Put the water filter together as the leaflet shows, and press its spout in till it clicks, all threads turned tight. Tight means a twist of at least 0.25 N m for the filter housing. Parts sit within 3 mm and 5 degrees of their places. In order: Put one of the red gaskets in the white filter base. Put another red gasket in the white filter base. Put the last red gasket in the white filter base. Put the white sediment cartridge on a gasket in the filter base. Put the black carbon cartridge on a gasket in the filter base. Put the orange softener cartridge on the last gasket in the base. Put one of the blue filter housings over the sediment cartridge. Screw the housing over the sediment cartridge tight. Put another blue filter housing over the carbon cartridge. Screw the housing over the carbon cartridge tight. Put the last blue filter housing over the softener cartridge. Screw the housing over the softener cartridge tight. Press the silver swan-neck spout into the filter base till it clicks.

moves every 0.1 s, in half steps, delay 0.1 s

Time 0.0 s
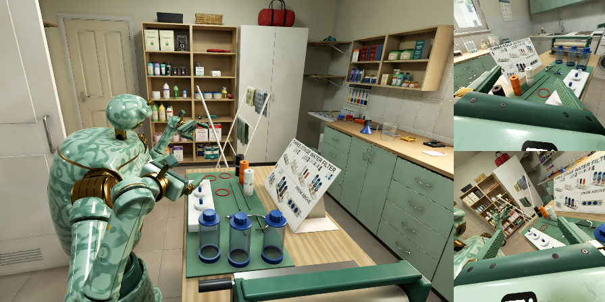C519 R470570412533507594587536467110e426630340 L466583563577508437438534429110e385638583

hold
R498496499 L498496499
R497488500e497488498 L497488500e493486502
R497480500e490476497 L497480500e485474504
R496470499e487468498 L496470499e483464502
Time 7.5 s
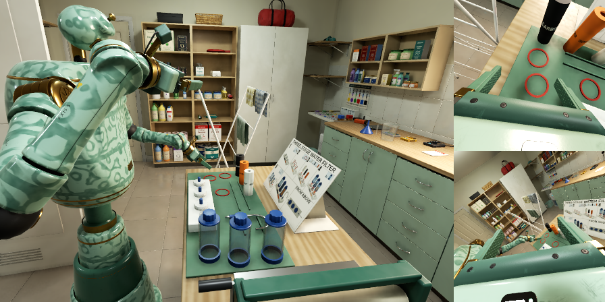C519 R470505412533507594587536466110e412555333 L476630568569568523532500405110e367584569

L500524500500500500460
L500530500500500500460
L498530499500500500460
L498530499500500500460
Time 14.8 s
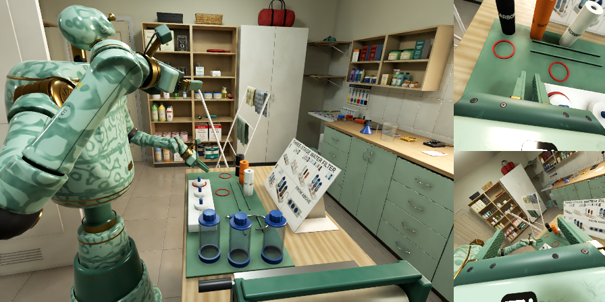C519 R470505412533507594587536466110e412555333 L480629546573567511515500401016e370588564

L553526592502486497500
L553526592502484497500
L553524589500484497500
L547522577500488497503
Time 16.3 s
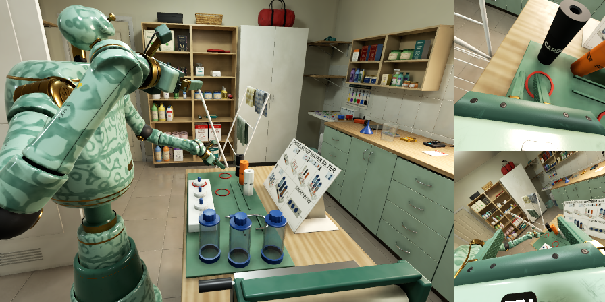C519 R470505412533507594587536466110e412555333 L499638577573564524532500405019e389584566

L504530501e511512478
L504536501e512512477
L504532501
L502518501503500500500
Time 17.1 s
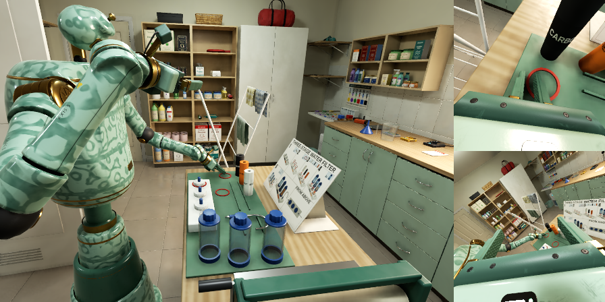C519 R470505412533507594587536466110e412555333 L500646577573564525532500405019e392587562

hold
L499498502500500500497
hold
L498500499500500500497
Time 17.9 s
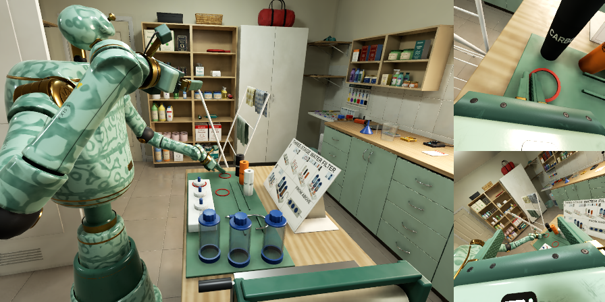C519 R470505412533507594587536466110e412555333 L500646577573564525532501405004e392587562

hold
L500480497
L496458492
L489440474500502500500
L482430454498506499500
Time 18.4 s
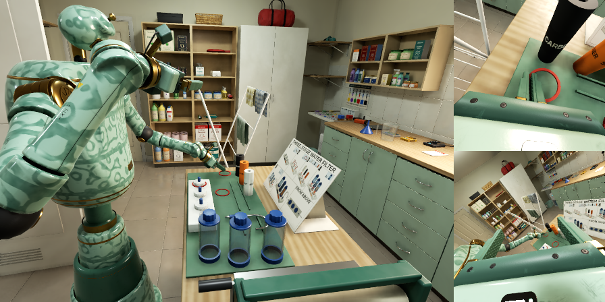C519 R471505412533507594587536466110e412555333 L499640576573564524531501405004e390586563

L478426439498508499500
L477430428500508500500
L472442417500510500500e476510492
L468454409500510500500e476516482
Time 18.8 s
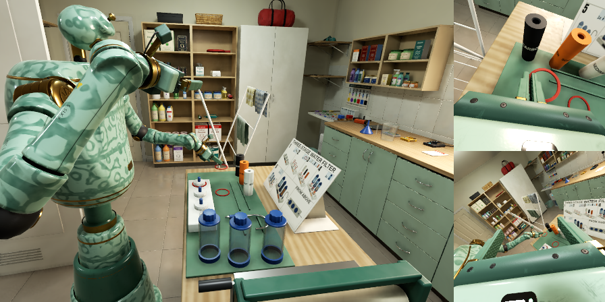C519 R470505412533507594587536467110e412555333 L494625562574564520526500403004e383585566

L466470405498510499500e479522472
L466484402498510499500
L465494399500510500500
L463498400500510500500
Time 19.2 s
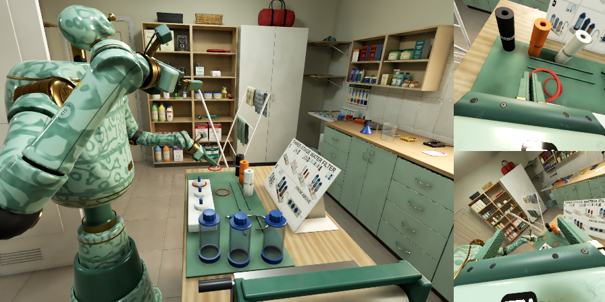C519 R470505412533507594587536467110e412555333 L487619541576564514518500402004e378590561

L463498400498508499500
L463500400500508500500e482526444
L464502401500510500500e483524442
L465506406498510499500
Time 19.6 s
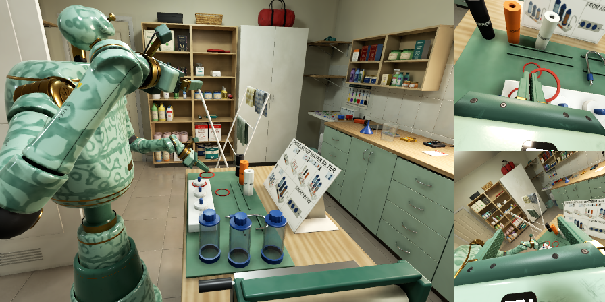C519 R470505412533507594587536466110e412555333 L479620519576564509512500401004e374595551

L472514424498508499500
L479518447500506500500
L490514473
L496506492
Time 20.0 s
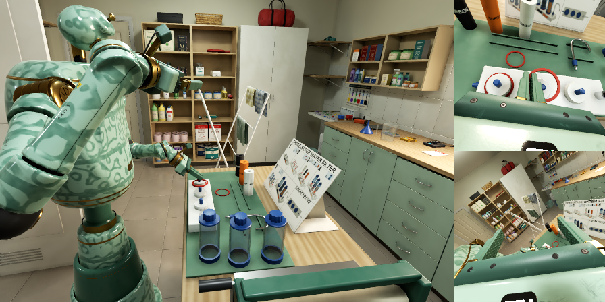C519 R470505412533507594587536466110e412555333 L473623505577564505507500400004e371598542

hold
hold
L500500500
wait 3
L500510500502500501500
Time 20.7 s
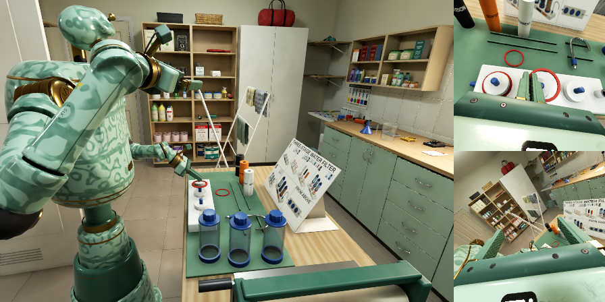C519 R470505412533507594587536466110e412555333 L473623504577564505506500400004e371598542

L501520498
L501524498503500500500
L500526500
L499528502
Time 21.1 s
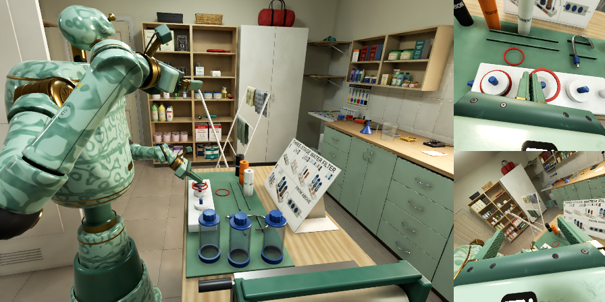C519 R470505412533507594587536466110e412555333 L474627504577564506506502400004e371598541

L499528502
L500518500
L500506500500500500508
hold
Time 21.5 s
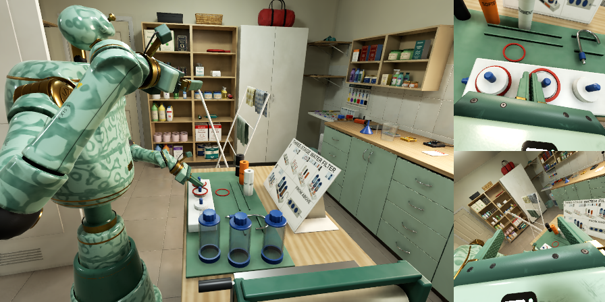C519 R470505412533507594587536466110e412555333 L474632504577564506507502400004e371598542

hold
hold
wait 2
L502482501500500503500
L507466508499502504500
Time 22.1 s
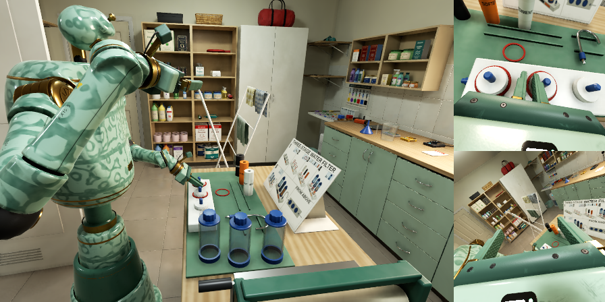C519 R470505412533507594587536466110e412555333 L474632504576564506507502400012e372598542

L528480526500504510500
L549504544500504520503
L563522557498506526500
L568532563500506527500
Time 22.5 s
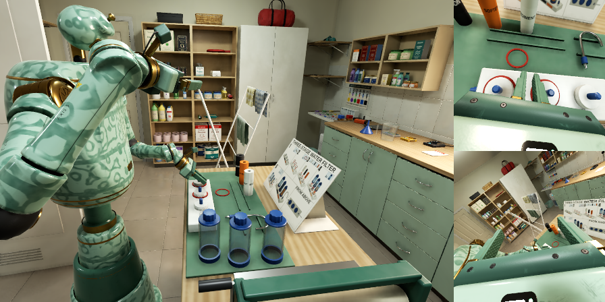C519 R470505412533507594587536466110e412555333 L479629509571570504504502400015e379597545

L567536565500506527500e579476521
L562534561498506526500e575474513
L550526550499506522500
L540518537498504516503
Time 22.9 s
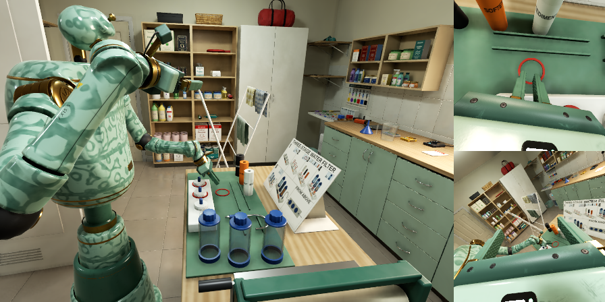C519 R470505412533507594587536466110e412555333 L494637523556583500499501400015e396592550

L520510520498502509500
L505502506
L499498502
hold
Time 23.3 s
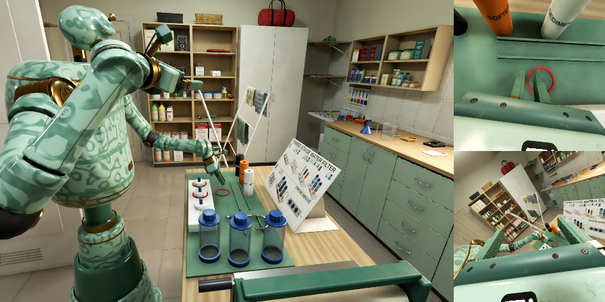C519 R471505412533507594587536466110e412555333 L499639527550587498497499400018e403589550

hold
hold
L501514498
L504528498
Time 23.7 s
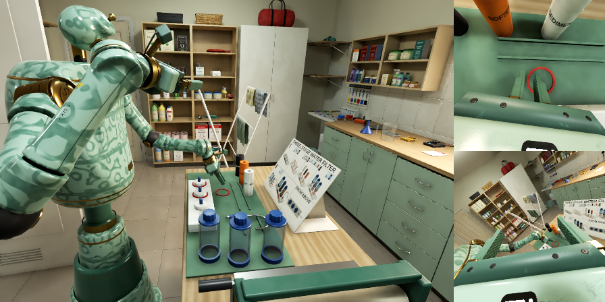C519 R470505412533507594587536466110e412555333 L499639528550587498497500400018e403589551

L504534498
L503530500
L500518500503500500500
L500506500
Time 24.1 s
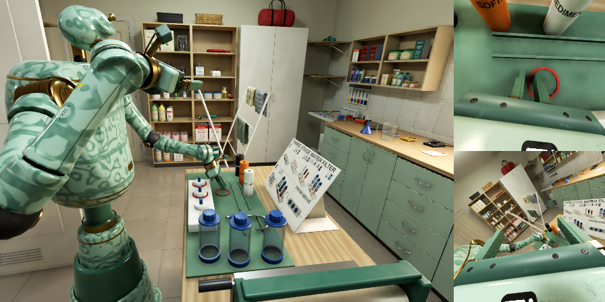C519 R470505412533507594587536466110e412555333 L500646527550587498497500400018e404589549

hold
hold
L499500502500500500497
hold
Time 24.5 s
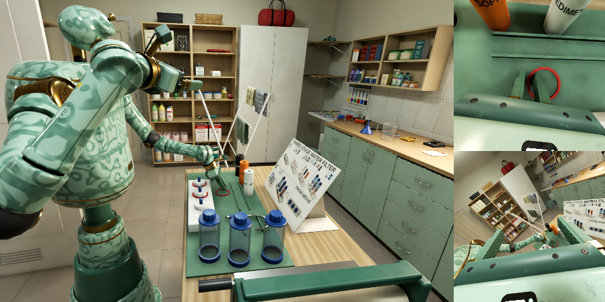C519 R470505412533507594587536466110e412555333 L500647527550587499497501400015e404589548

L498500499500500500497
hold
L500498500500500500497
hold
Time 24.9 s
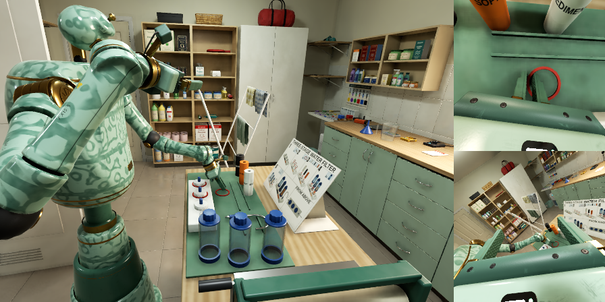C519 R470505412533507594587536466110e412555333 L500647527550587499497501400009e404589548

L500498500500500500497
hold
hold
hold
L498480499
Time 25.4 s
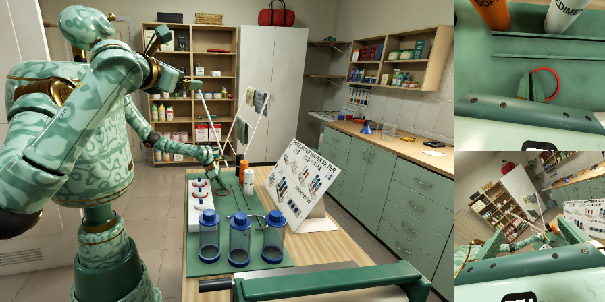C519 R470505412533507594587536466110e412555333 L500647527550587499497501400004e404589548

L496458495
L492436481
L485424464498502499500e494504495
L478420449e495508486
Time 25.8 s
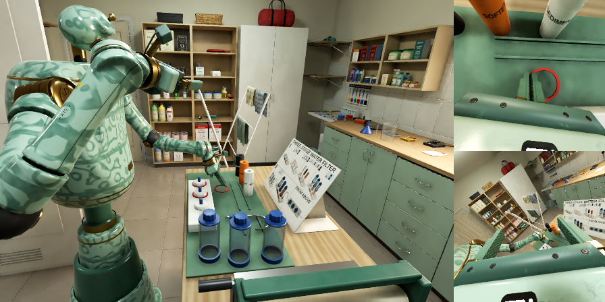C519 R470505412533507594587536466110e412555333 L499639525550587499497501400004e403589550

L472426437499504502500e501510476
L467442423499504502500
L465458414500504500500
L461478406500504500500
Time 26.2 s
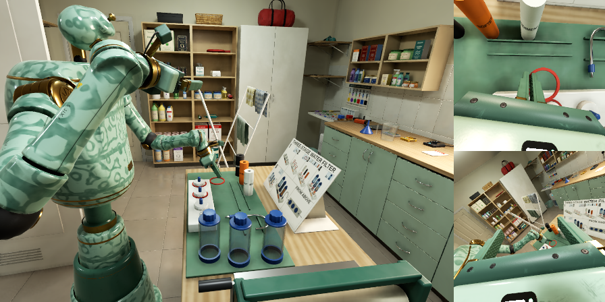C519 R470505412533507594587536467110e412555333 L494623512550587497494500400004e402591545

L460494403500504500500
L459506404500504500500
L459512407500504500500e485516444
L464514421499504502500e484512451
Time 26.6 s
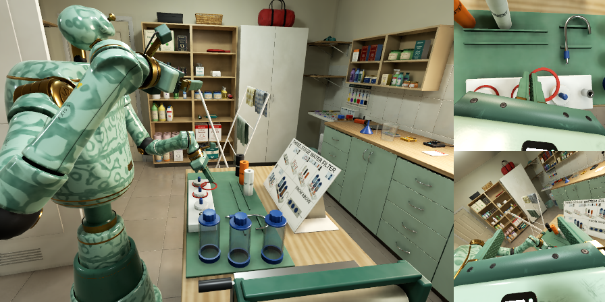C519 R470505412533507594587536466110e412555333 L484621489550587495491500400004e400595531

L473512440e489508464
L485508466e494504481
L494504488
L500500497498502499500
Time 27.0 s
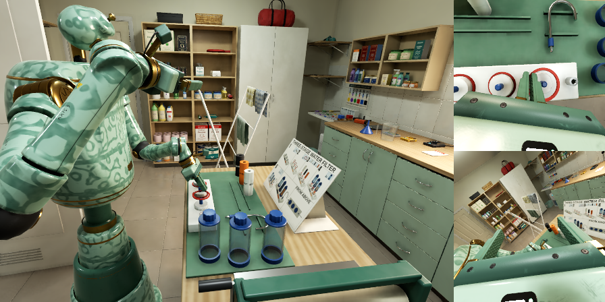C519 R470505412533507594587536466110e412555333 L479624479549587494489500401004e399596526

hold
hold
hold
L500508497499500502500
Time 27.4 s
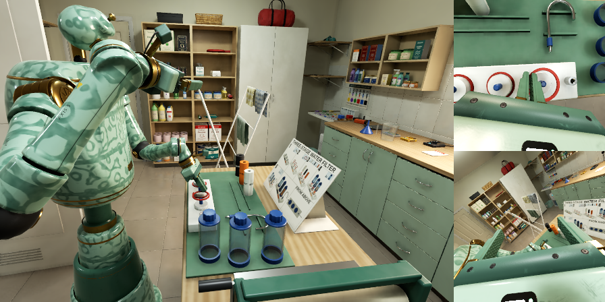C519 R470505412533507594587536466110e412555333 L479624478550587493489499401004e399596526

L499518494496500502500
L499526494496500502500
L498528499
L499528502
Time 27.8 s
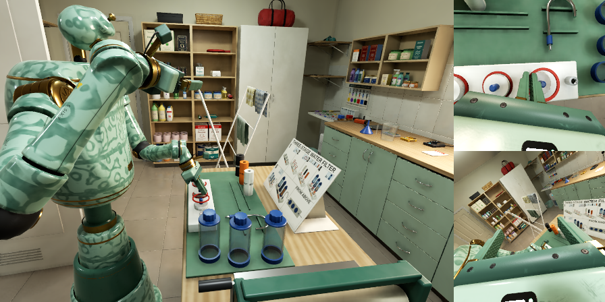C519 R470505412533507594587536466110e412555333 L479627477548587492489497401004e399596527

L499528502
L500518500
L500506500500500500508
hold
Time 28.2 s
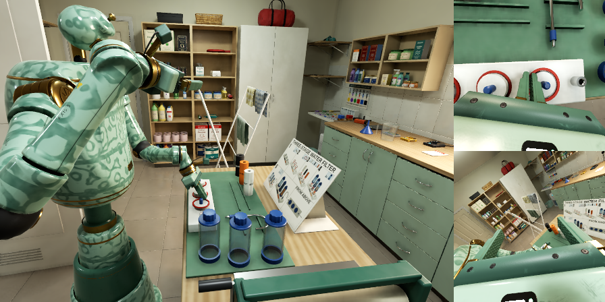C519 R470505412533507594587536466110e412555333 L480633477548587492489497401004e398596528

hold
hold
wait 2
L502480501
L506462505500498497509
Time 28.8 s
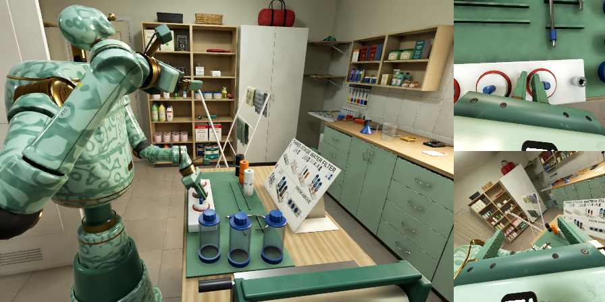C519 R470505412533507594587536466110e412555333 L479633477548587492489497401012e399596528

L528456523500496493500
L550460543500492490509
L569466559501490486500e527486520
L577474565502488484511
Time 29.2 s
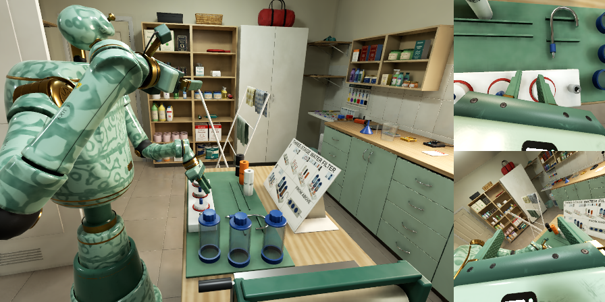C519 R470505412533507594587536466110e412555333 L485624482552585494492497400031e402595530

L580478567502488481500
L579478569502488481510
L579478569502488481500
L579476569502486481510
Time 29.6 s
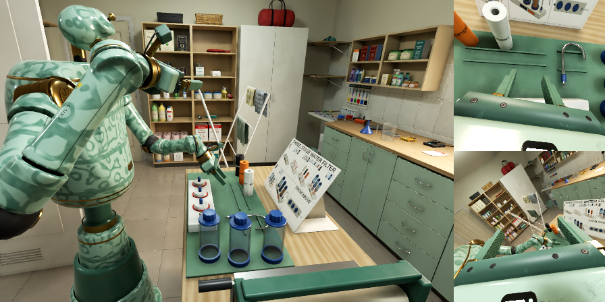C519 R470505412533507594587536466110e412555333 L502619497563578500501499400052e408591536

L577476567502486481500
L574478565503488482506
L564482558502490484500e526480509
L551484545502492487500e519486504
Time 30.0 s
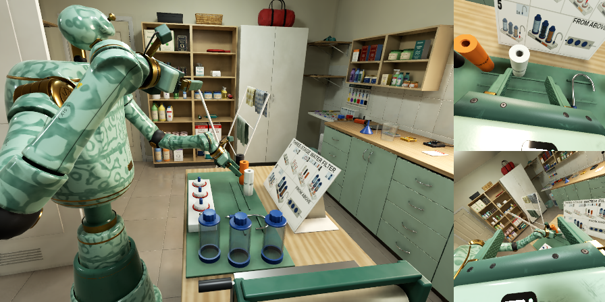C519 R470505412533507594587536466110e412555333 L519615511572569508511500401068e416585540

L526490525e512492501
L508496509
hold
hold
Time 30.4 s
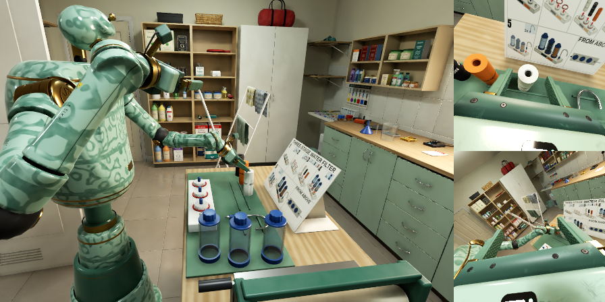C519 R470505412533507594587536466110e412555333 L526613517575565511514500401068e419583541

L500500500498500499500
hold
hold
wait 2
L504512501
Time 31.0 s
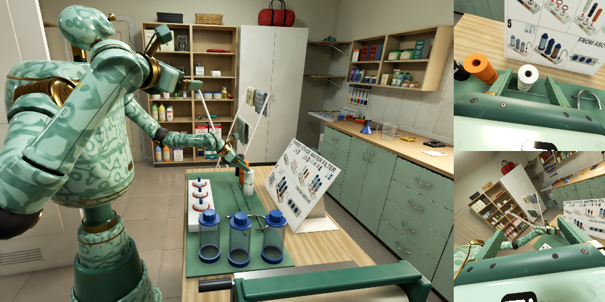C519 R470505412533507594587536466110e412555333 L526613517576564511514500401068e418583541

L513526502
L518534503503500500500
L519536504
L518536503
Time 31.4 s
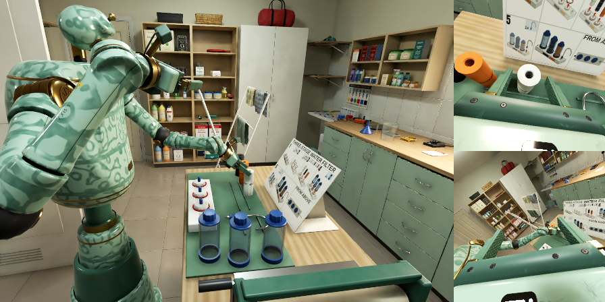C519 R470505412533507594587536466110e412555333 L529619518576564511514501401068e420582540

L516532502
L515528504
L513526502
L507516500
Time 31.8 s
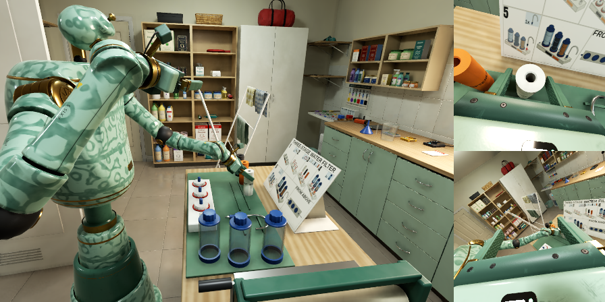C519 R470505412533507594587536466110e412555333 L533626518576564511514500401068e423580537

L502504501
L499500502
L499500502500500500471
hold
hold
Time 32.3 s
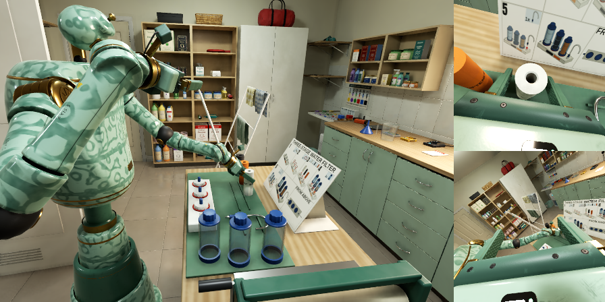C519 R470505412533507594587536466110e412555333 L534628518576564511514501401062e425580536

hold
hold
hold
L496478499
L487458500500498500500
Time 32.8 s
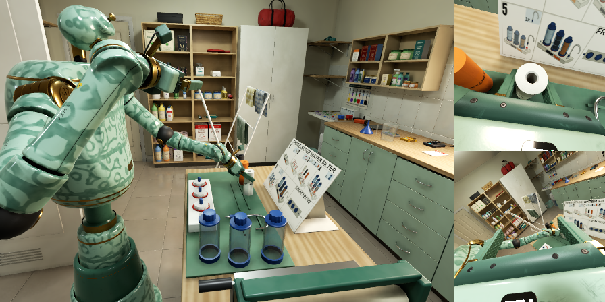C519 R470505412533507594587536466110e412555333 L534627518576564511514501401048e425580536

L459446502500492500500
L430442503498488499500
L412442507498484499500
L405446507500482500500e433542500
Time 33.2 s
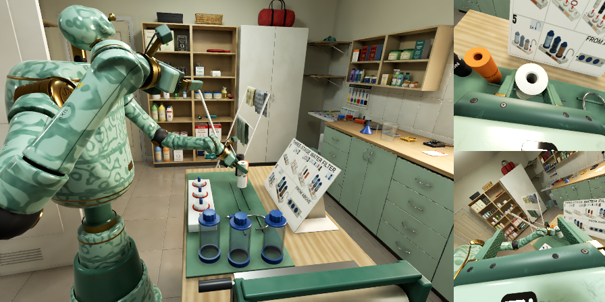C519 R470505412533507594587536467110e412555333 L523615519575564515520500402047e417584540

L402452507500482500500
L400460507500480500500
L396472509500480500500
L391482509500482500500
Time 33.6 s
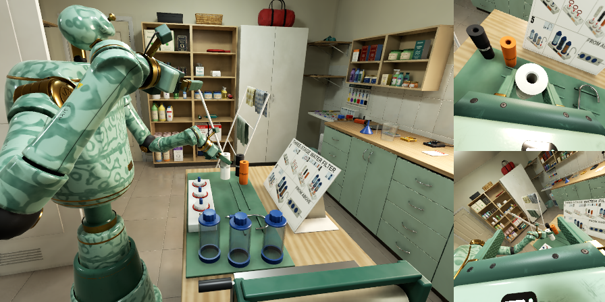C519 R470505412533507594587536467110e412555333 L501606521573564525533499406047e403593540

L391490509500482500500
L396496509500482500500
L412500507500484500500
L434500505502488501500
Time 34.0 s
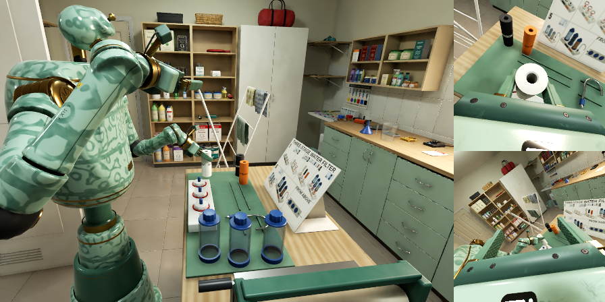C519 R470505412533507594587536467110e412555333 L479604523569564533544499410047e385598537

L463500502
L487500500
L497500500
hold
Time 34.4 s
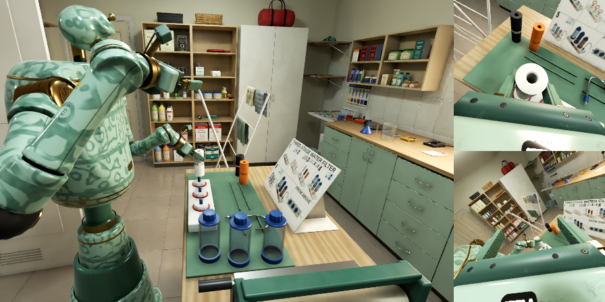C519 R470505412533507594587536466110e412555333 L472604523567564536547500412047e378599536

hold
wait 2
L498510503497500500500
L496520505
L496526505497500500500
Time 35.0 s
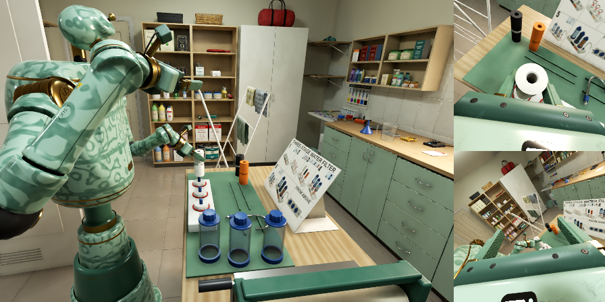C519 R470505412533507594587536466110e412555333 L472605524567565536547499412047e377599536

L498530503
L500530500
L500528500
L500516500
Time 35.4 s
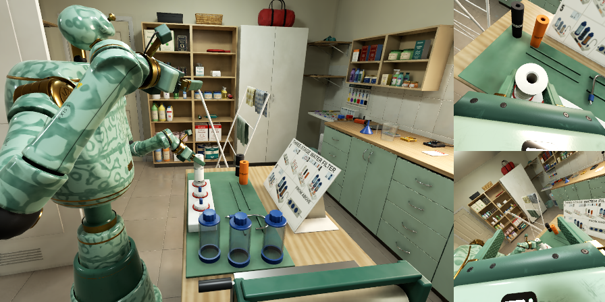C519 R470505412533507594587536466110e412555333 L471611524567565535548498412047e375599539

L498506499500500500515
hold
hold
hold
